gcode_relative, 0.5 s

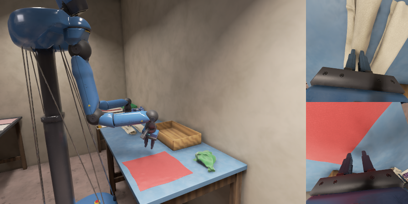R 426 -254 83, 1 34 -94, -76 61 22, 30. L 441 338 54, 0 0 -100, 100 4 0, 14. Base. Camera 83 -1223 541, 36 92 -17, 93 -37 -4

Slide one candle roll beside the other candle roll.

T2 G91 G1 X-12.4 Y-0.3 Z-0.1
